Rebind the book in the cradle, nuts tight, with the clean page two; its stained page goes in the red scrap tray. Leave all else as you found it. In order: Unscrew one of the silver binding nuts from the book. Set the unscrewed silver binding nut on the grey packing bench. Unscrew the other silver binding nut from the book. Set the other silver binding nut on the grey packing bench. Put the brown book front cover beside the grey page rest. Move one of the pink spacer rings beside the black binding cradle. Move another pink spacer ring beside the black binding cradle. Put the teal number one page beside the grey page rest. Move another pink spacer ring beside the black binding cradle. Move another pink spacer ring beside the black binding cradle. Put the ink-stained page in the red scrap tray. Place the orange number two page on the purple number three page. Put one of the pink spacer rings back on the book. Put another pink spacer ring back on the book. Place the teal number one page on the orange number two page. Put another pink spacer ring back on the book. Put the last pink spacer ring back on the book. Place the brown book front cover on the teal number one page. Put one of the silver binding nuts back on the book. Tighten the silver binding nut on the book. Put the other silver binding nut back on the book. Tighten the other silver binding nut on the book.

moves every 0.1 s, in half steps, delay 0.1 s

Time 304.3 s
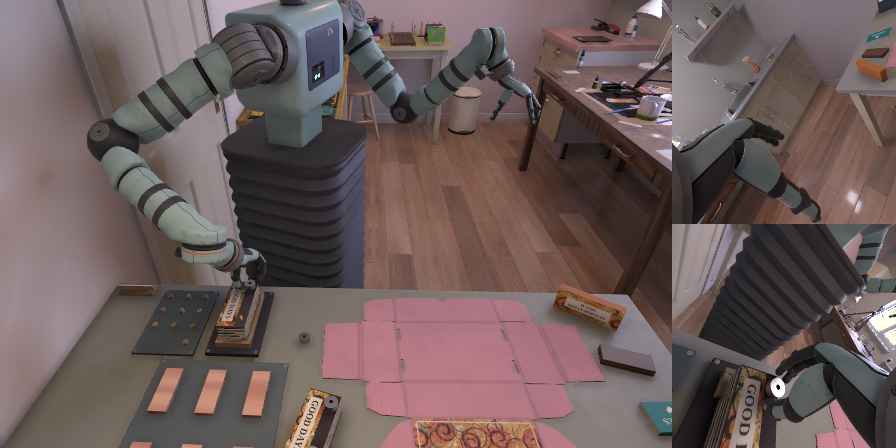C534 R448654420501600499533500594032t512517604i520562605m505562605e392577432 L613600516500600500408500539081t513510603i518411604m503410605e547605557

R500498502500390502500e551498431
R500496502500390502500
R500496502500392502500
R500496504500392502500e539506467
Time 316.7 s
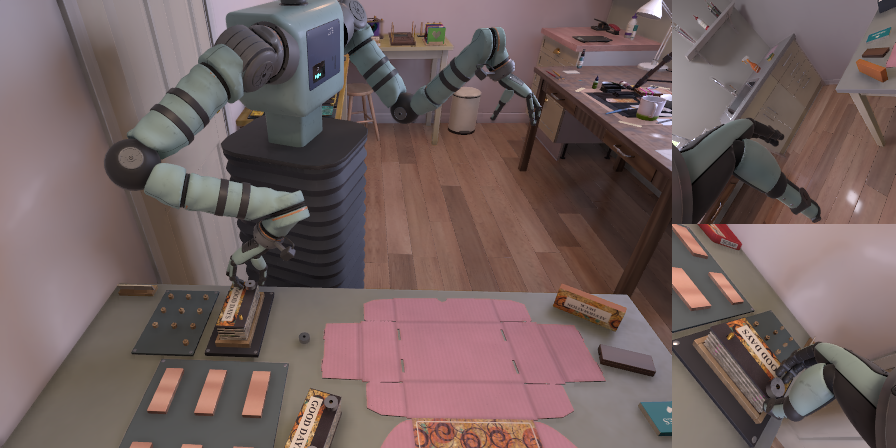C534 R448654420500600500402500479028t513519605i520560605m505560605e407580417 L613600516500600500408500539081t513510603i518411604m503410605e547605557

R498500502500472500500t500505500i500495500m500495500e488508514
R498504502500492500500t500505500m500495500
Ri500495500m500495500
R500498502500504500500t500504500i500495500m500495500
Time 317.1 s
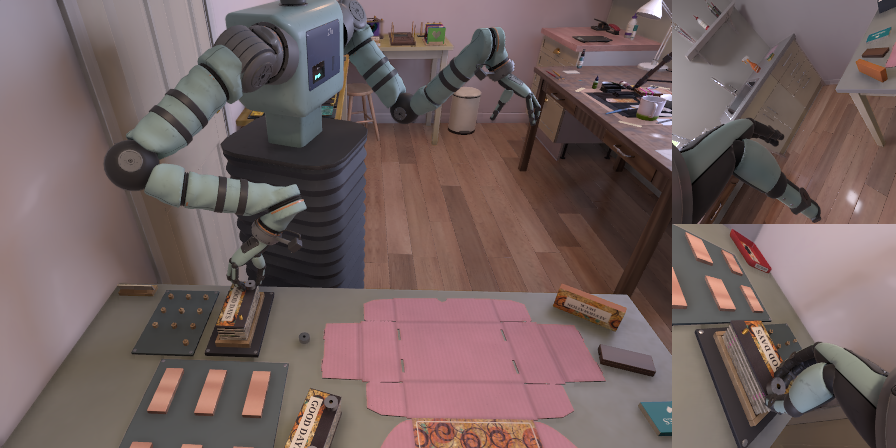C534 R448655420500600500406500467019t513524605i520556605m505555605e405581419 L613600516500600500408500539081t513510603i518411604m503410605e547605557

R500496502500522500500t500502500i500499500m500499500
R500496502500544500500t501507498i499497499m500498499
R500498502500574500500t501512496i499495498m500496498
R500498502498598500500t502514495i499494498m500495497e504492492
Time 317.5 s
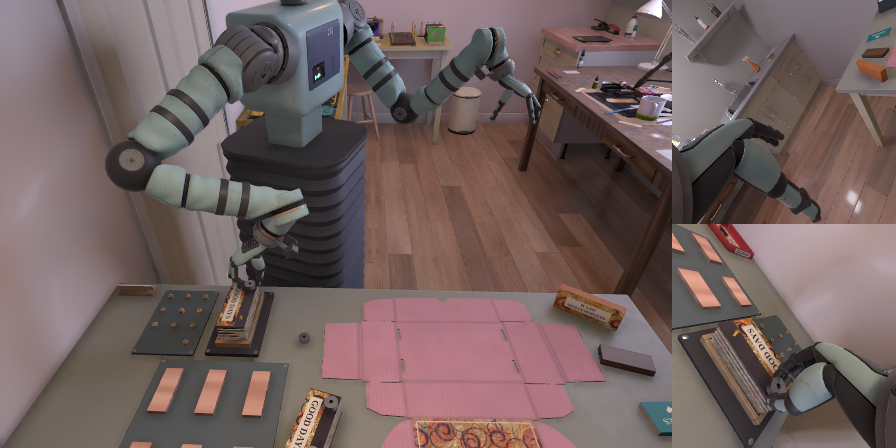C534 R448655420500600500400500499016t512526604i520555605m505553605e408580416 L613600516500600500408500539081t513510603i518411604m503410605e547605557

R500496500500608500500i499492498m500494498
R498496500500610500500
R498496502500608500500e472494519
R498496502500608498500
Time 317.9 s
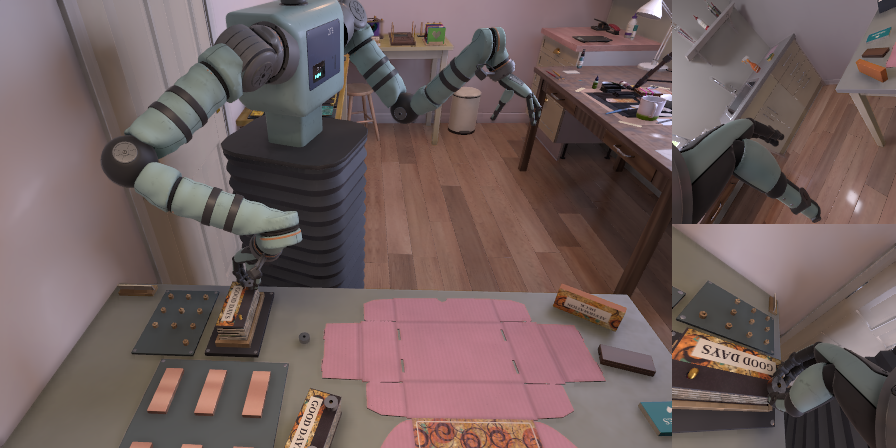C534 R448655420499600500432499573015t512526604i520554605m505553605e405578418 L613600516500600500408500539081t513510603i518411604m503410605e547605557

R500498502498610498500
R500498502498610500500e455502553
R498498502500608500500
R498496502500606500500t503513496
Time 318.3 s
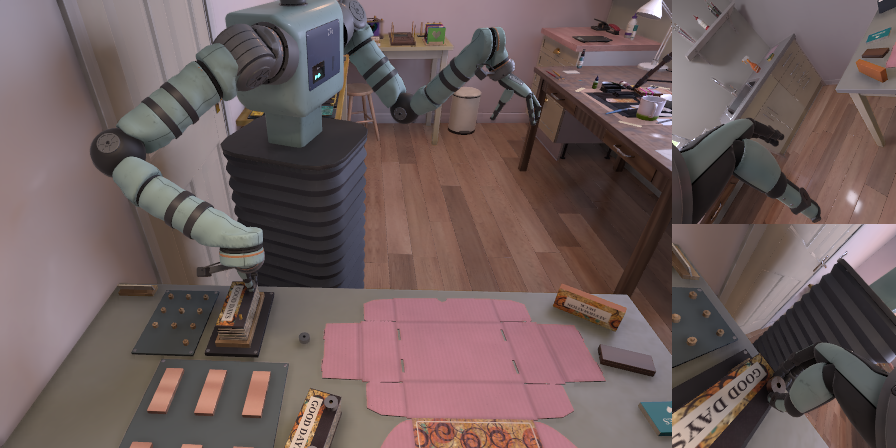C534 R448655419500600500509500600015t512526604i520554605m505553605e395578429 L613600516500600500408500539081t513510603i518411604m503410605e547605557

R498498502498608500500e450510587
R498498504498608500500
R498496504498608498500
R498496504498608498500e472516616
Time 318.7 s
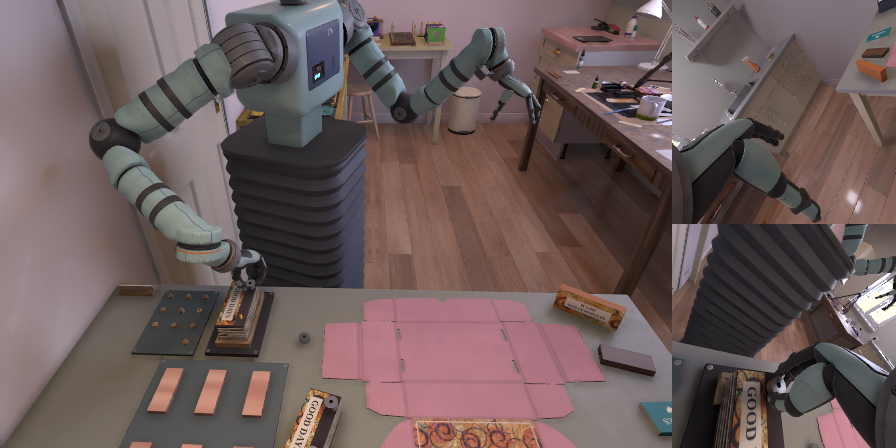C534 R448654419500600500579500561015t512526604i520554605m505552605e386580449 L613600516500600500408500539081t513510603i518411604m503410605e547605557

R498498504498608500500
R500498504498604500500
R500496504498582500500e504516596
R502496504498556500500t503510498i499494499m500497499
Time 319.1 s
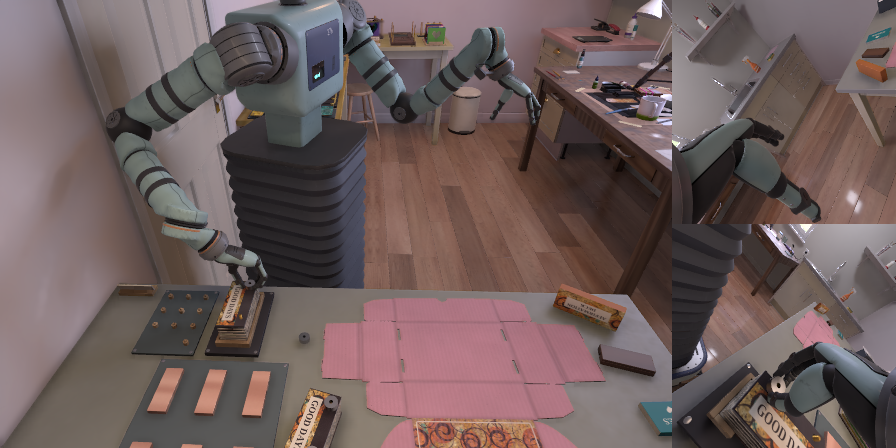C534 R448654419500600500600500491015t512526604i520554605m505552605e384583472 L613600516500600500408500539081t513510603i518411604m503410605e547605557

R502498504498530500500t501503499i500498499m500499499
R502498502t500499500i500501500m500501500
R502498502500500500500t500499500i500501500m500501500
Rt500498500i500502500m500502500
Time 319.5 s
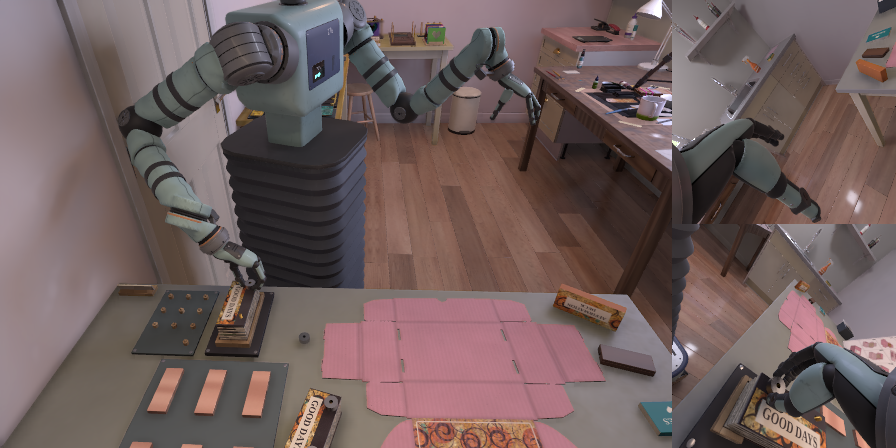C534 R448655420500600500597500478018t512524604i521555605m505554605e385584477 L613600516500600500408500539081t513510603i518411604m503410605e547605557

Rt500498500i500503500m500503500
Rt500494500i500506500m500506500
Rm500506500
Rt501495500m500505500
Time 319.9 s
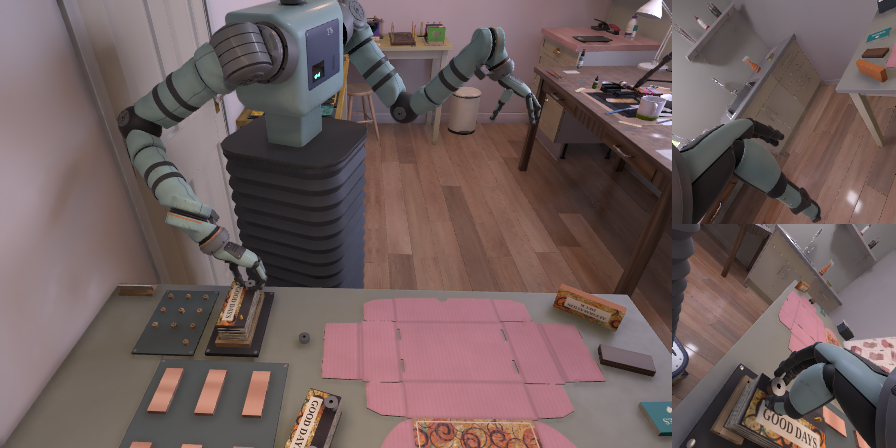C534 R448655420500600500598500478027t512520604i521560606m505559605e385584477 L613600516500600500408500539081t513510603i518411604m503410605e547605557

hold
hold
Ri499500500
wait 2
R500496500500480500500
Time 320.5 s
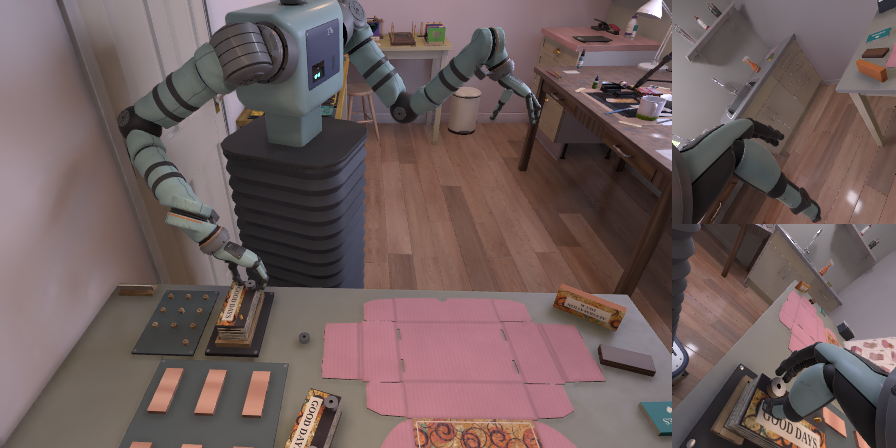C534 R448655420500600500598500478032t513517604i520562606m505562605e385584477 L613600516500600500408500539081t513510603i518411604m503410605e547605557

R500494500500454500500
R502496500500426500500e493484418
R502496500500404500500
R502496500500392500500
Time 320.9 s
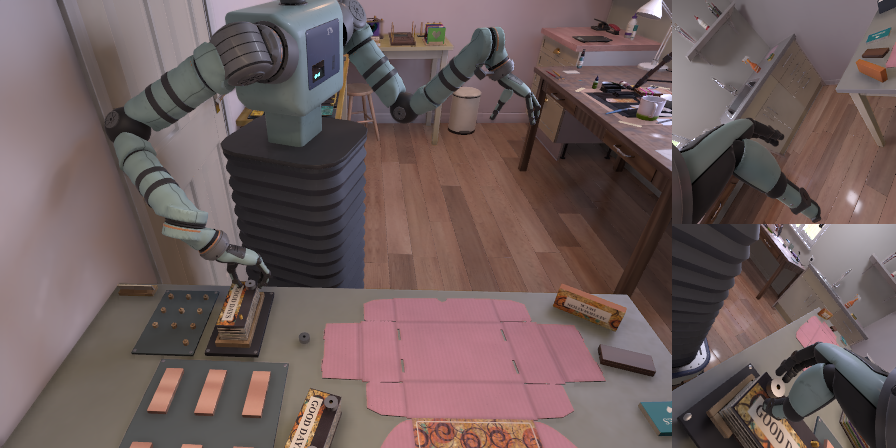C534 R448654420500600499595500530032t513517604i520562606m505562605e384581460 L612600516500600500408500539081t513510603i518411604m503410605e547605557

R502494500502390500500e524488386
R502494502502390500500
R502494502500390502500
R502494502500390502500
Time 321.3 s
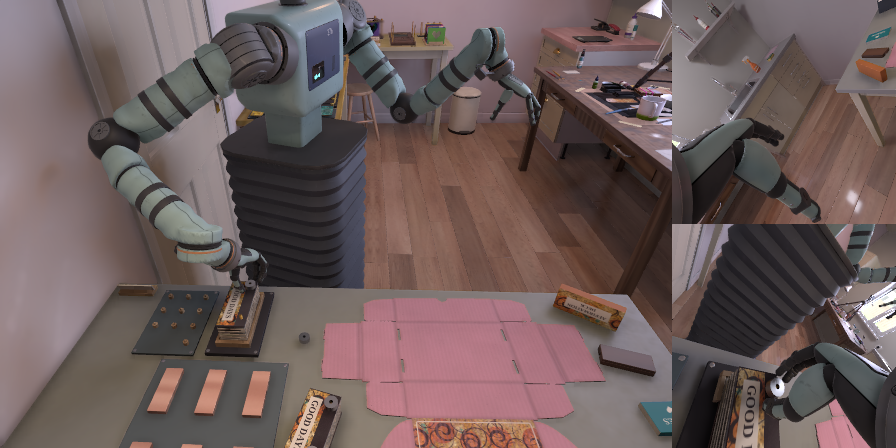C534 R448654419501600500542500591032t513517604i520562606m505562605e390578437 L613600516500600500408500539081t513510603i518411604m503410605e547605557

R500496502500390502500
R500498502500390502500e551498433
R500496502500392500500
R500496504500392500500
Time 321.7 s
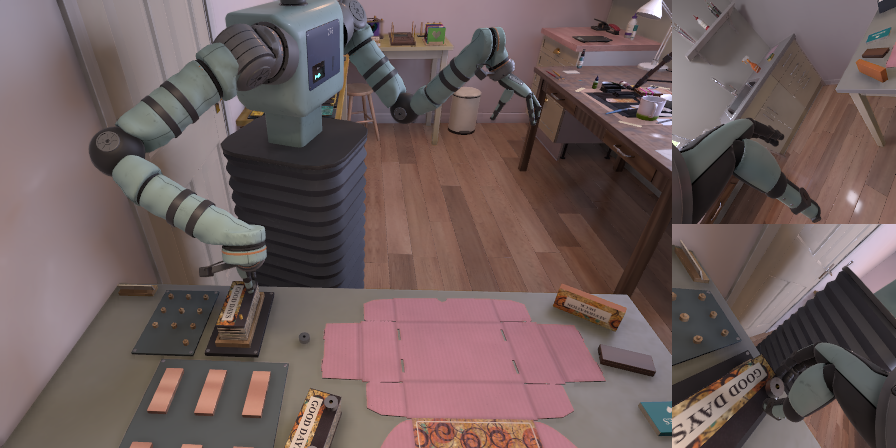C534 R448654419501600500461500592032t513517604i520562606m505562605e400577421 L613600516500600500408500539081t513510603i518411604m503410605e547605557

R500498504500390502500e541506465
R500496502498392502500
R500496502498392500500
R498498504500392500500e508514500
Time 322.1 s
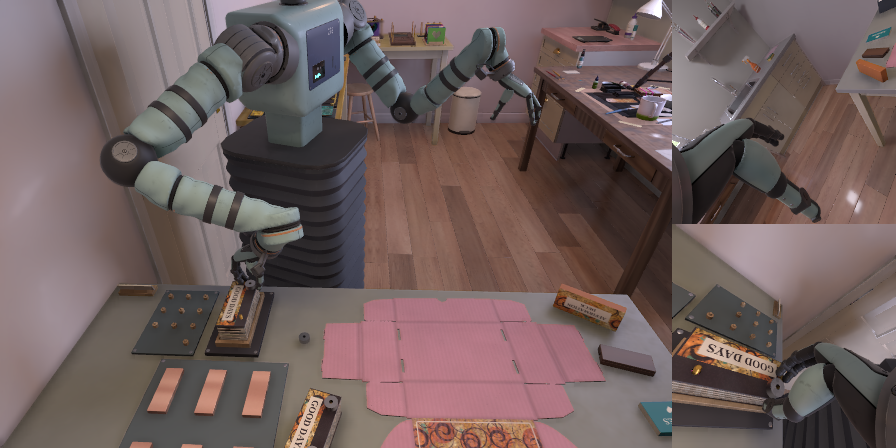C534 R448654419500600500406500533032t513517604i520562606m505562605e408578415 L613600516500600500408500539081t513510603i518411604m503410605e547605557

R498496504500396500500t500503500i500497500m500498500
R498496504500418500500i500498500m500499500e488512518
R500498504500446500500t500507499i500496499m500497499
R498500504498472500500t500503500i500495500m500496500
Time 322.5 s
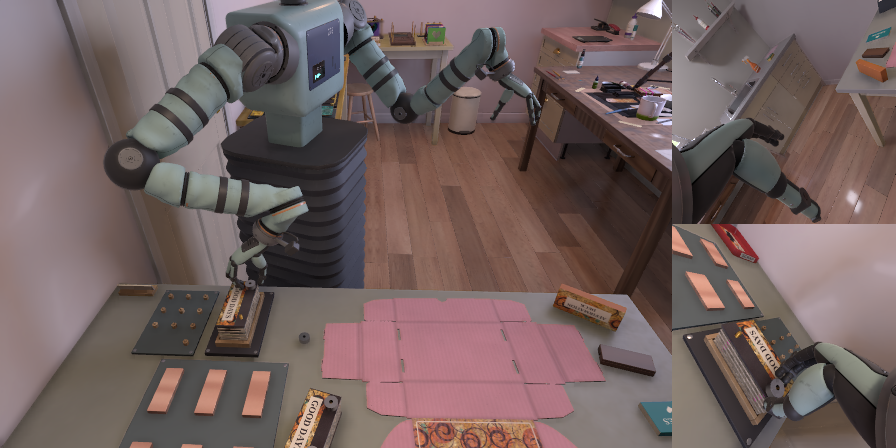C534 R448654420500600500404500471027t513520604i520559605m505560605e406580418 L613600516500600500408500539081t513510603i518411604m503410605e547605557

R498502504t500503500i500495500m500491500
R500502502500500500500t500502501i500496500m500497501
R500500500500504500500t500503500i500495500m500496500
R500498502500520500500t500501500m500501500
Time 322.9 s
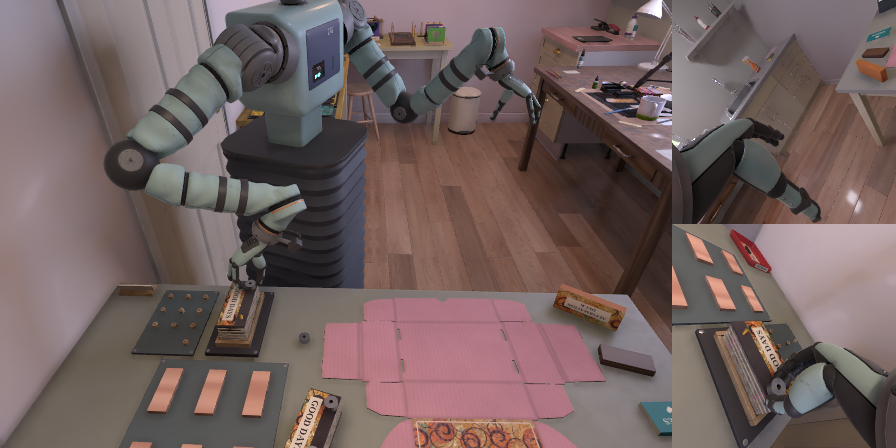C534 R448655420500600500405500468019t513523605i520554605m505555605e406581419 L613600516500600500408500539081t513510603i518411604m503410605e547605557

R500496502500542500500t500504499i500498499m500497499
R500496502500570500500t501509497i499497498m500495498e508498490
R500496502500592500500t501513496i499495498m499493497
R500496502500600500500
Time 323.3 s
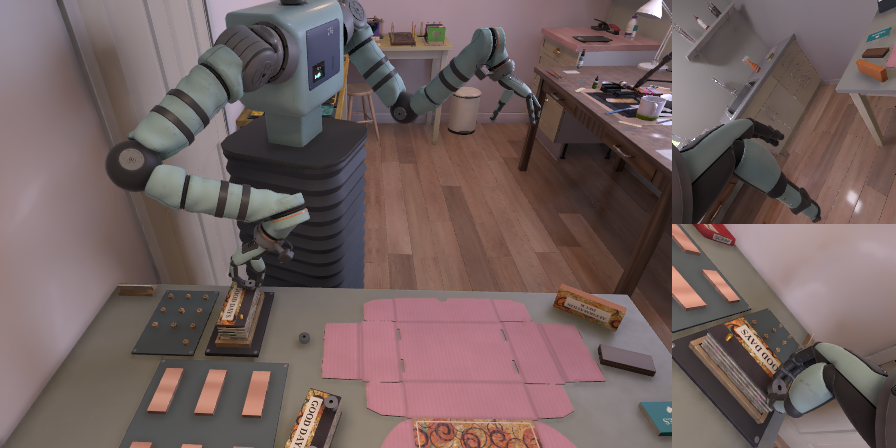C534 R448655420500600500401500517016t513525604i520553605m505554605e408580416 L613600516500600500408500539081t513510603i518411604m503410605e547605557

R500496502500602500500i499494499m499493498e488490506
R500496502500602500500m500493498
R498496502500600500500
R498498502498600498500e461498535
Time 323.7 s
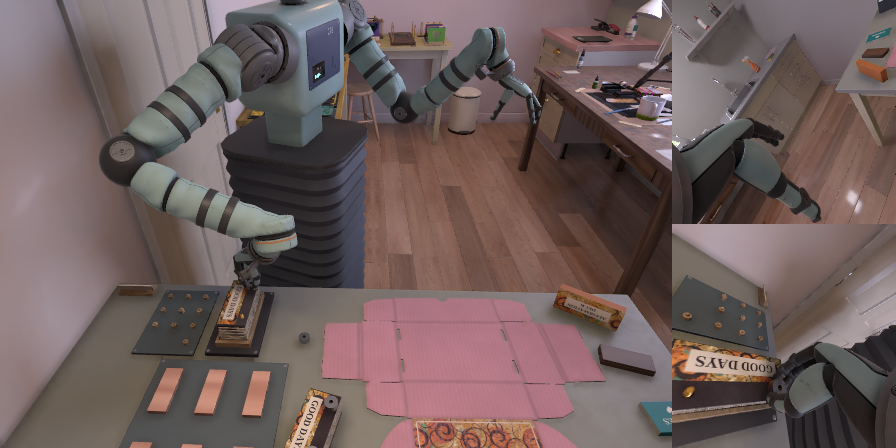C534 R448655420500600500442499581015t513525604i519552605m505554605e404577419 L613600516500600500408500539081t513510603i518411604m503410605e547605557

R500496502498600498500
R500496502500600500500e455506555
R498498502500602500500
R498498502500602500500
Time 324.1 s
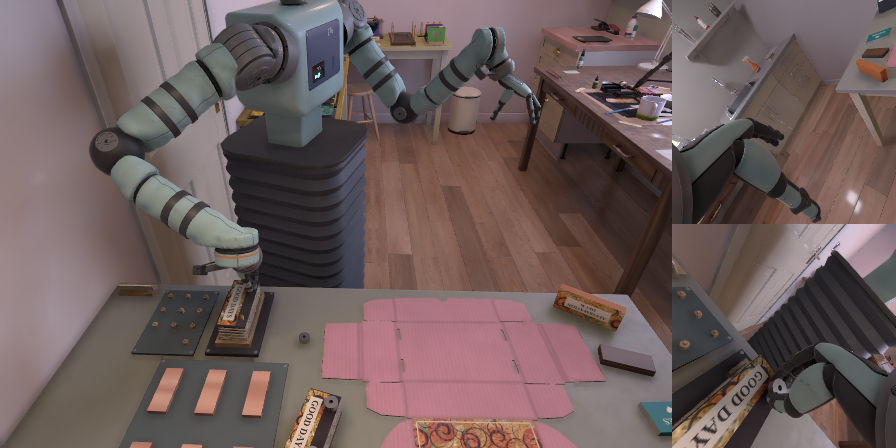C534 R448655419500600500516500599015t513525604i519552605m505554605e394578430 L613600516500600500408500539081t513510603i518411604m503410605e547605557

R498496502498600500500
R498498502498600500500e460512591
R498498502498600498500
R498498502498600498500
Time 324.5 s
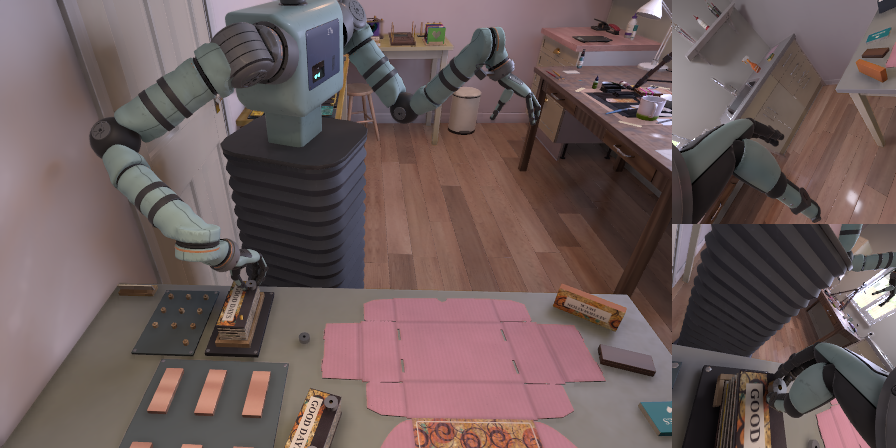C534 R448654419500600500581500559015t513525604i520552605m505554605e385580450 L613600516500600500408500539081t513510603i518411604m503410605e547605557

R498498502500598500500e484514606
R500498502500578500500
R500498502498552498500t500508498i500496499m500495498
R502498500498526498500t500503499i500499499m500498499
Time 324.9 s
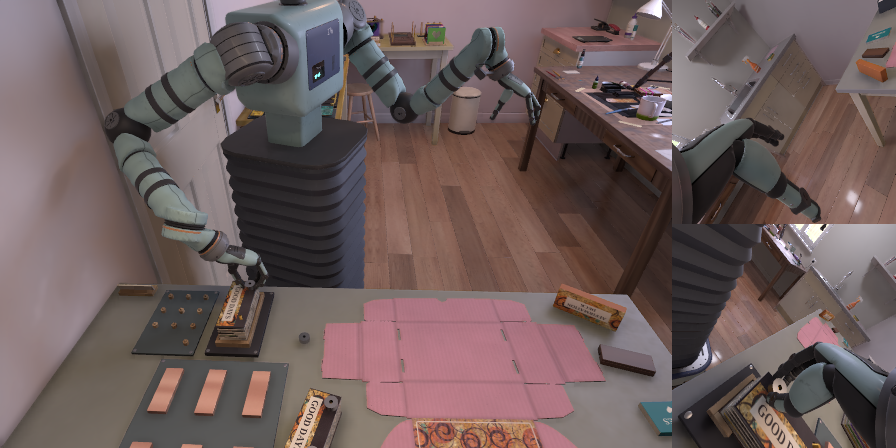C534 R448654420500600500600500504015t513525604i520552605m505554605e384582468 L613600516500600500408500539081t513510603i518411604m503410605e547605557

R500498500500508500500t500499500i500501500m500501500
Rt500499500i500502500m500501500
Rt500498500i500502500m500502500
Rt500498500i499502500m500502500
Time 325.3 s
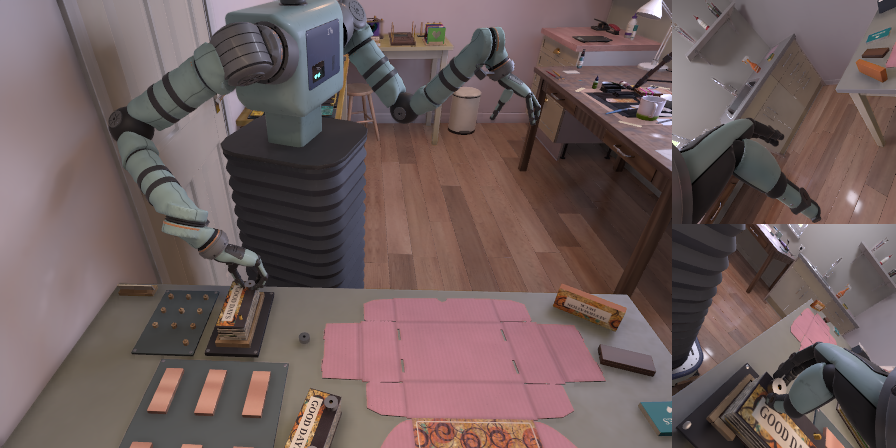C534 R448654419500600500600500500019t513523604i520555605m505556605e384583469 L613600516500600500408500539081t513510603i518411604m503410605e547605557

Rt500494500i499507500m500506500
Ri500508500
hold
Ri501502500
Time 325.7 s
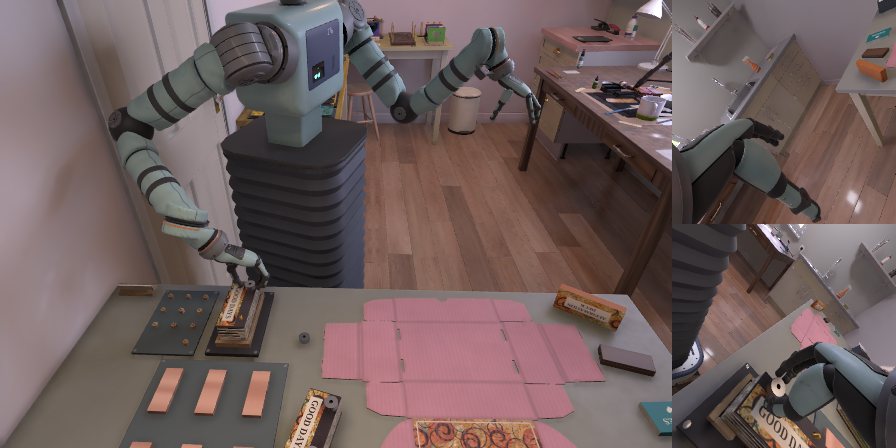C534 R448655419500600500600500500031t513518604i520562605m505561605e384583469 L613600516500600500408500539081t513510603i518411604m503410605e547605557

hold
Ri500499500
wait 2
R502496502500480500500
R502496502500458500500
R502496502500432502500
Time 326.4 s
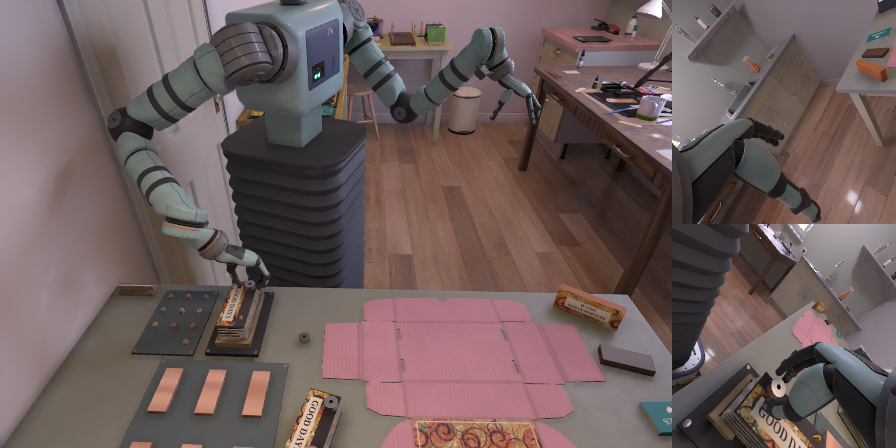C534 R448654420500600500599500511032t513517604i520562605m505562605e383582464 L613600516500600500408500539081t513510603i518411604m503410605e547605557

R502496500500408502500e512488404
R502494498500398500500
R502494500502398500500
R502494502502398500500
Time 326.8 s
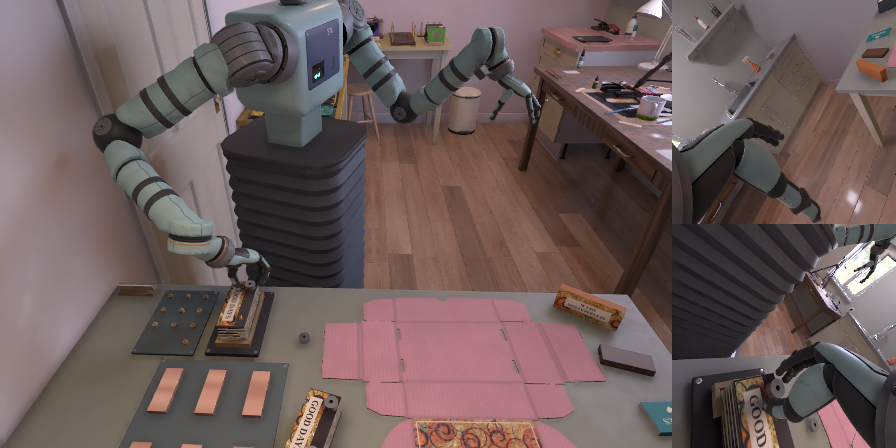C534 R448654419500600500570500571032t513517604i520562605m505562605e387579443 L613600516500600500408500539081t513510603i518411604m503410605e547605557

R502494502500396500500
R500494502500396502500e547494423
R500496502500398502500
R500498502500398500500
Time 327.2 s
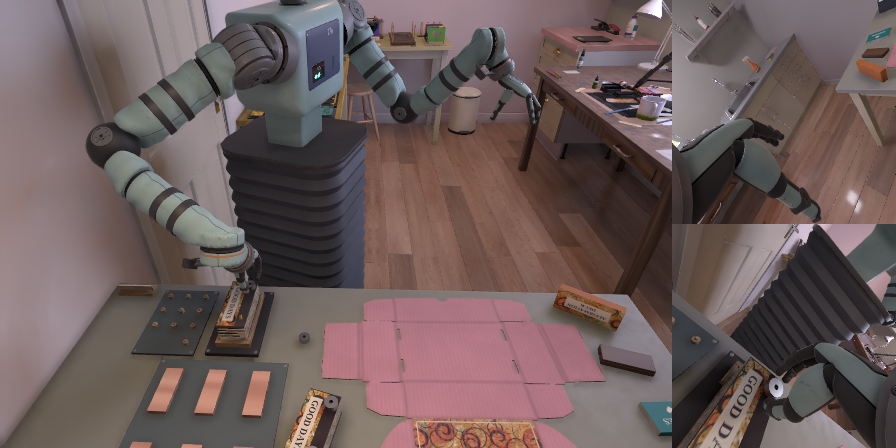C534 R448654419500600500500500600032t513517604i520562605m505562605e397577426 L613600516500600500408500539081t513510603i518411604m503410605e547605557

R500498504500398500500
R500496504500398500500e541504461
R500496502500398502500
R500496504500398500500e528510481
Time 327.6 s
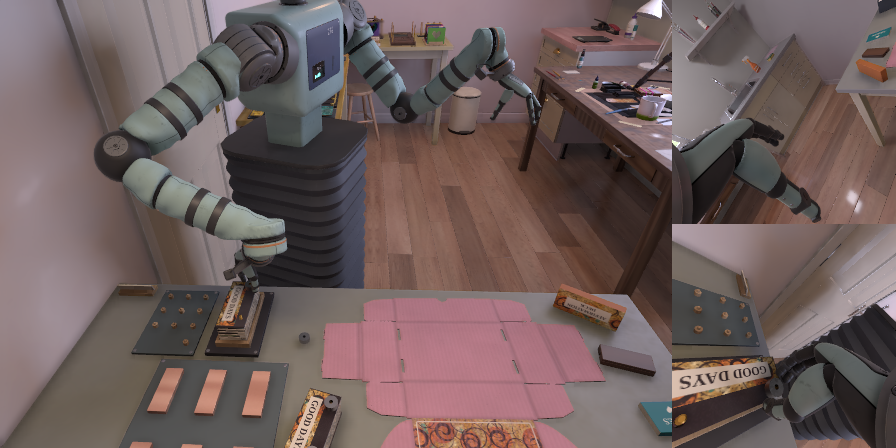C534 R448654420500600500429500571032t513517604i520562605m505562605e406577416 L613600516500600500408500539081t513510603i518411604m503410605e547606557

R500496504500400500500
R500498504498400500500e508514502
R498496502498404500500t500502501i500497500m500497500
R498496504500424500500t500502500i500498500m500498500e488512518
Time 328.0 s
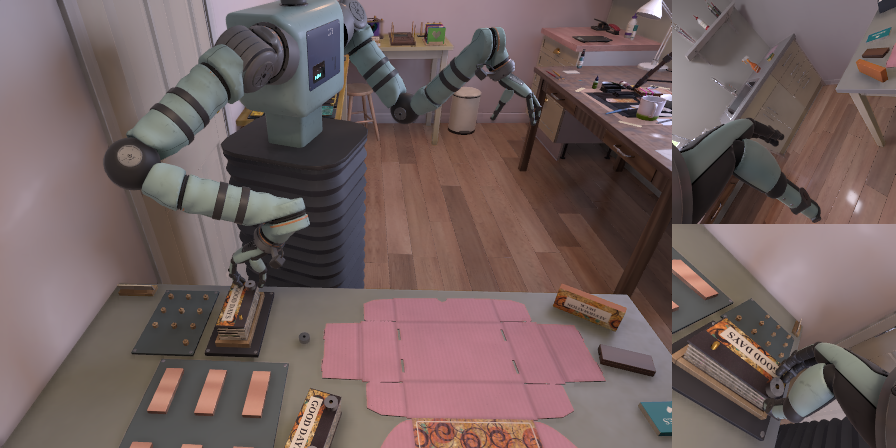C534 R449654420500600500400500500032t513517604i520562605m505562605e408579416 L613600516500600500408500539081t513510603i518411604m503410605e547605557

R498498504500448500500t500507499i500496499m500496499
R500500502500472500500t500504500i500496500m500496500
R500502502t500503500i500496500m500495500
R500502502t500502501i500497501
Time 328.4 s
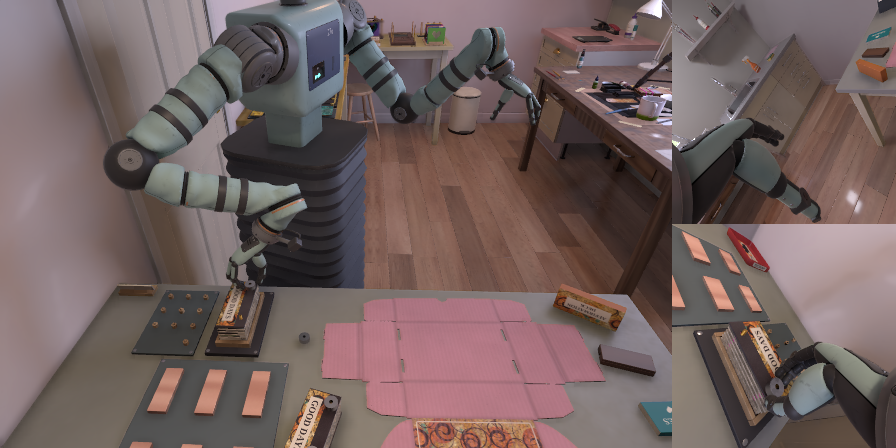C534 R448654420500600500406500467022t513522604i520557605m505557605e406581418 L613600516500600500408500539081t513510603i518411604m503410605e547605557

R498500502498504500500t500503500i500496500m500495500
R498496502498520500500t500503500i500495500m500495500
R500496504500540500500t500501500i500498500m500499500
R500498502500568500500t500508498i499497499m500498498e510498490
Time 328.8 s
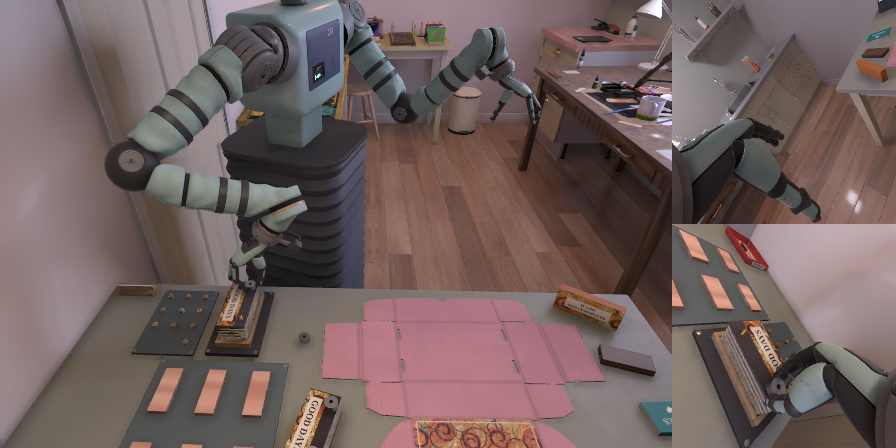C534 R448654420500600500403500477018t513523605i520554606m505553606e407581417 L613600516500600500408500539081t513510603i518411604m503410605e547605557

R500498502500590498500t501514496i499495498m500495497
R500496502500598500500t502517495i499493498m500493497
R500496500500598500500i499493498e490490502
R500496500500598500500i499492497m499492497
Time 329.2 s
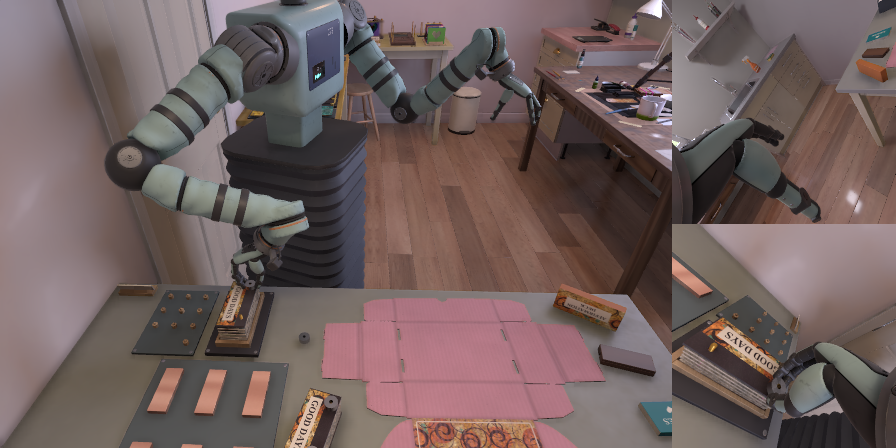C534 R448655420500600500409500542016t512525604i520554605m506554605e407579416 L613600516500600500408500539081t513510603i518411604m503410605e547605557

R498496502500596500500e470494523
R498496502500576500500t503515495
R498496502500552500500t502512497i499494499m500494498
R500496502498526500500t501504499i500498500m500498500
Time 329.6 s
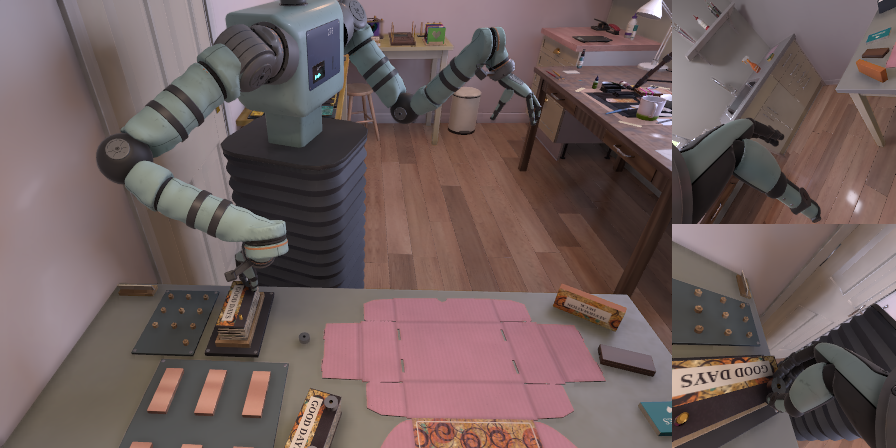C534 R448655419500600500452499588015t512525604i520553605m505553605e402578420 L613600516500600500408500539081t513510603i518411604m503410605e547605557

Rt500499500i500501500m500501500
R500498502t500499500m500502500
Rt500498500i500502500m500502500
Rt500498500i500502500m500503500
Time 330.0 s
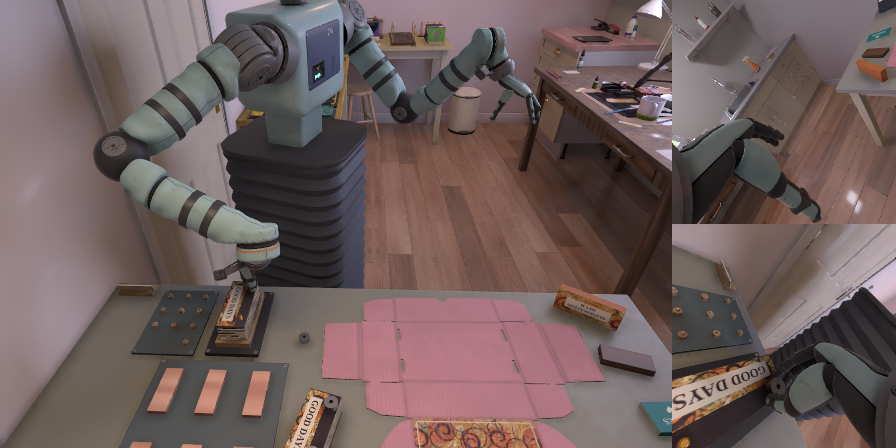C534 R448655419499600500459500591019t513523604i521555605m505555605e401578421 L613600516500600500408500539081t513510603i518411604m503410605e547605557

Rt500494500i500506500m500506500
Rm500506500
hold
hold
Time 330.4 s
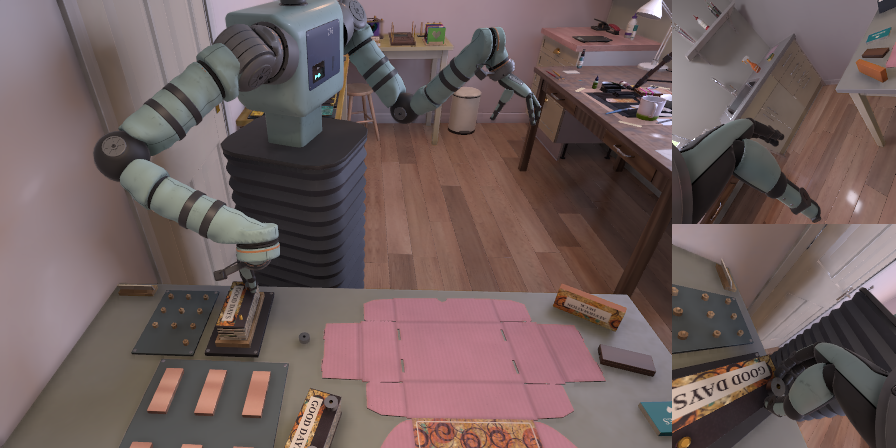C534 R448655419500600500459500591029t512518604i521560605m505560605e401578421 L613600516500600500408500539081t513510603i518411604m503410605e547605557

hold
Ri499501500
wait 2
R500496502500482498500
R500496504500460498500
R500496504500432500500e522504480
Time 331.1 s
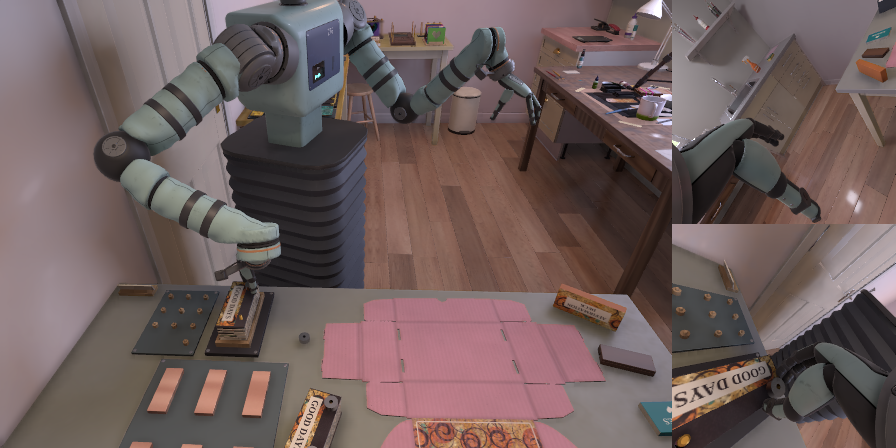C534 R448654420500600500450500587032t512517604i520562605m505561605e403577420 L613600516500600500408500539081t513510603i518411604m503410605e547605557

R498494502500412500500
R500494502500402500500e524506482
R500494502500400500500
R498496502498400500500e506512502
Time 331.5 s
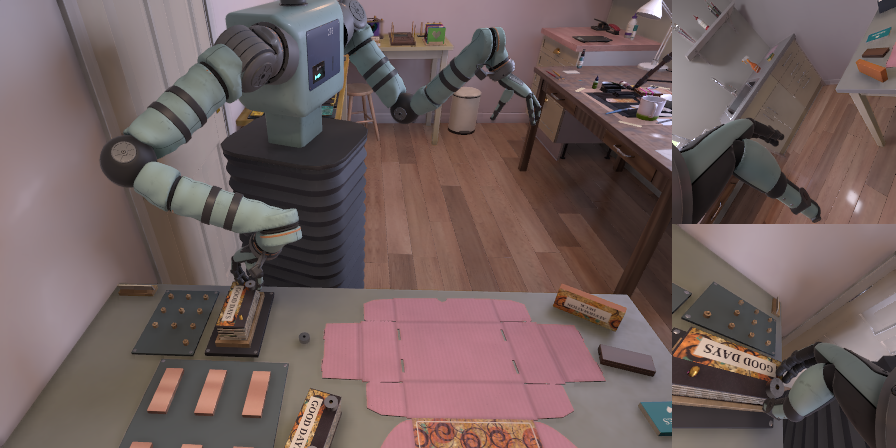C534 R449654420501600500407500537032t512517604i520562605m505561605e407579416 L613600516500600500408500539081t513510603i518411604m503410605e547605557

R498496504498406500500t500502500i500497500m500498500
R498496504500426500500t501504499i500498499m500498499e488512518
R498496504500448500500t500502500i500498500m500498500
R498500504498474500500t500504500i500495500m500495500
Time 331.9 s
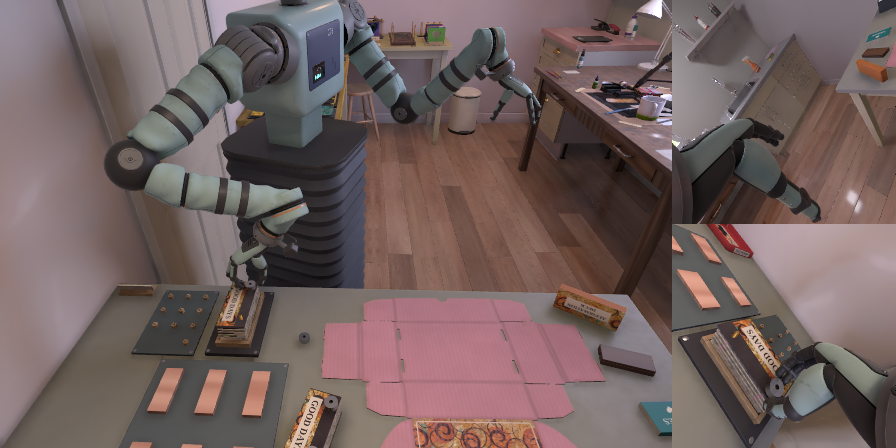C534 R448654420500600501403500474028t513519604i520560605m505560605e405581419 L613600516500600500408500539081t513510603i518411604m503410605e547605557

R500502502t500508500i500491500
R500502500500500500500t500504500i500495500m500495500
R500500502500504500500t500504500i500495500m500495500
R500498502500520500500t501500500i500499500m501500500
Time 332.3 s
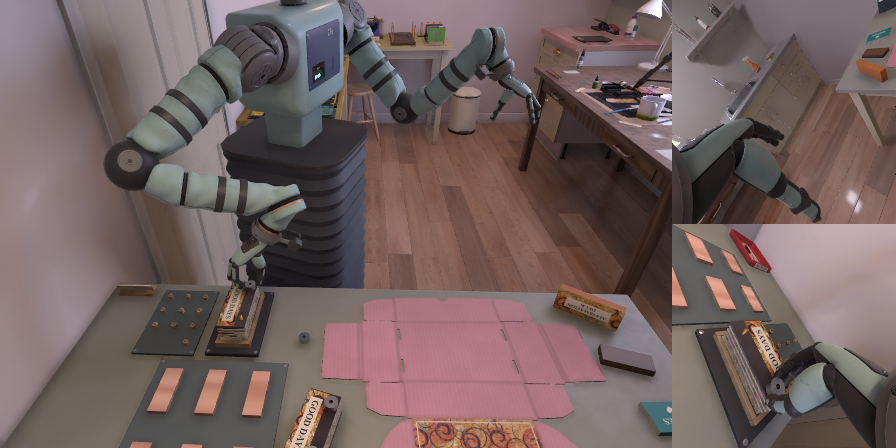C534 R448655420500600500406500467019t513523604i520554605m505555605e405581419 L613600516500600500408500539081t513510603i518411604m503410605e547605557

R500496502500540500500t501506499i500496499m500498499
R500496502500568500500t501513496i499494498m500495497e510496488
R500498502500590500500t501516495i499493498m499493497
R500498502500598500500
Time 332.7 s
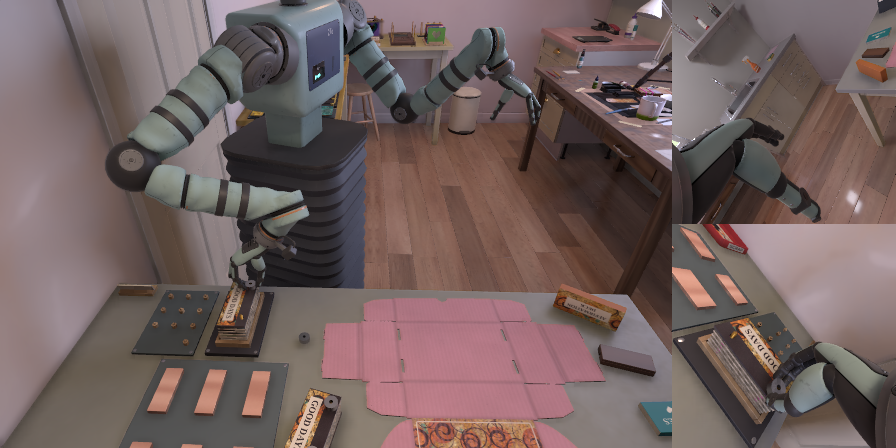C534 R448655420500600500400500506016t513525604i520553605m505554605e407580417 L613600516500600500408500539081t513510603i518411604m503410605e547605557

R500496502500598500500t501515495i499492497m500492497e486490506
R498496502500598500500
R498496504500596500500
R500496502500576500500i498493498e474498524
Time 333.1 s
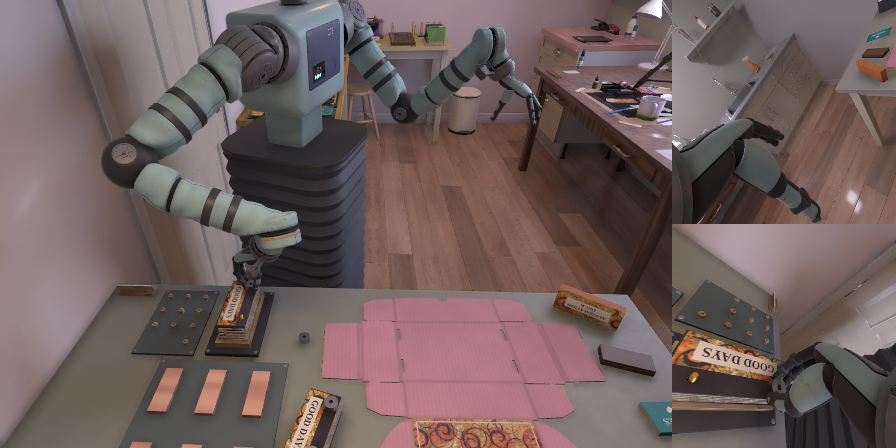C534 R448655420500600500432500573015t512526604i520552605m505554605e404578419 L613600516500600500408500539081t513510603i518411604m503410605e547605557

R500496502500550498500t502511497i499495499m500494498
R500496502500526498500t501504499i500498499m500498499
R500498502500508500500t500499500i501500500m500501500
Rt500499500i500501500m500501500
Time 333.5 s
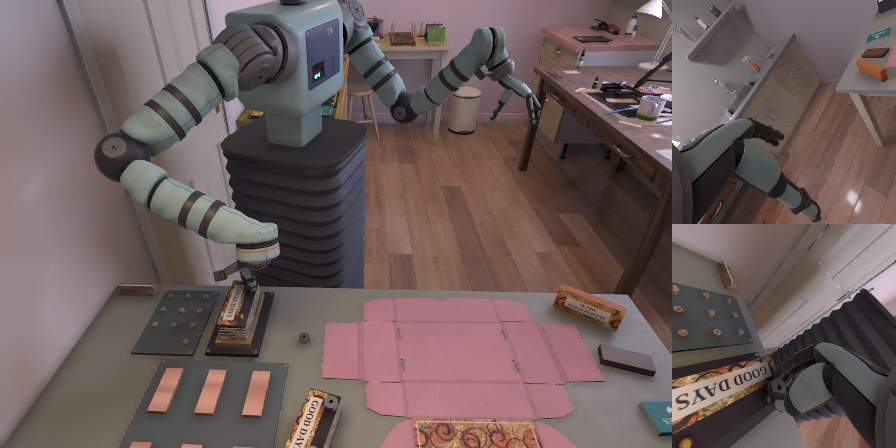C534 R448655420501600500459500591016t512525604i521552605m506555605e401578422 L613600516500600500408500539081t513510603i518411604m503410605e547605557

Rt500498500i500502500m500502500
R498496502t500498500i500503500m500502500
Rt500494500i500507500m500506500
Ri499507500
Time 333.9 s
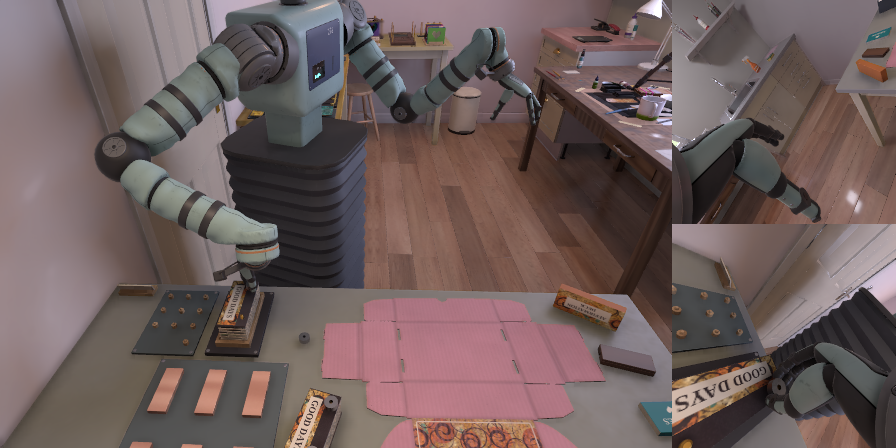C534 R448655420500600500459500591021t512522604i521555605m506557605e401578422 L613600516500600500408500539081t513510603i518411604m503410605e547605557

hold
hold
hold
hold
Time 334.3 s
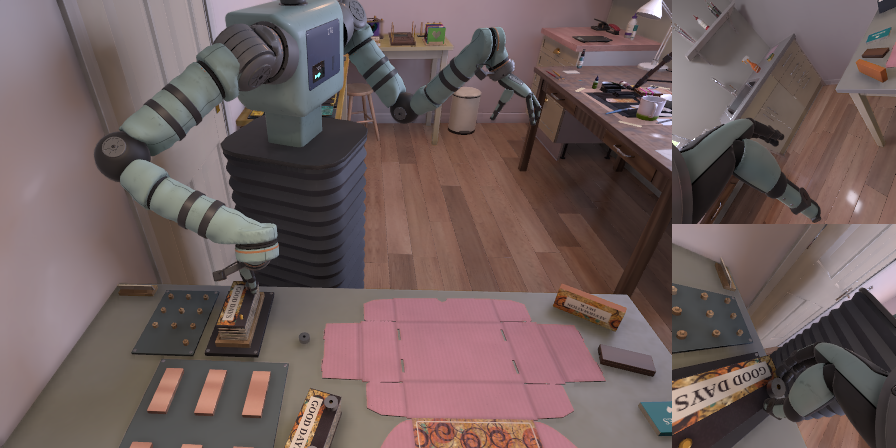C534 R448655420500600500459500591031t512518604i520562605m506562605e401578422 L613600516500600500408500539081t513510603i518411604m503410605e547605557

hold
R500496502500482500500
R500496502498458500500
R502496504498432500500
R500496504500412500500e526506478
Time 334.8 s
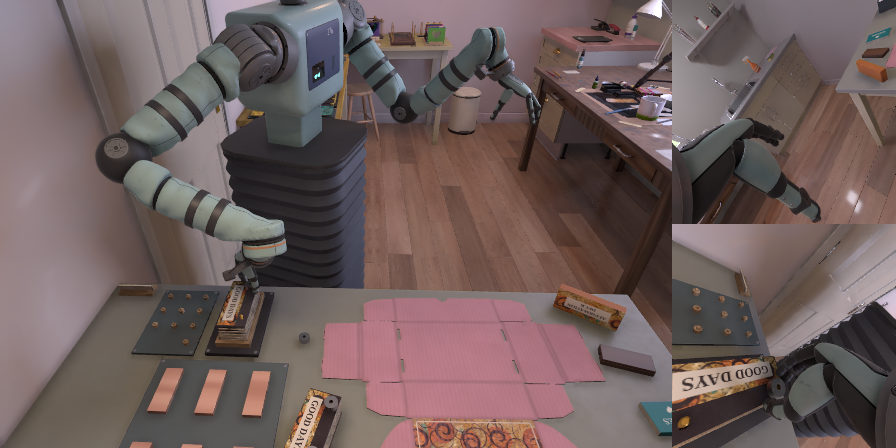C534 R448654420500600500434500575031t512518604i520562605m506562605e404578418 L613600516500600500408500539081t513510603i518411604m503410605e547605557

R500494502500402500500
R500494504500400500500e516510492
R498494504500400500500
R498496502498406500500t501502500i500498500m500497500e496512512
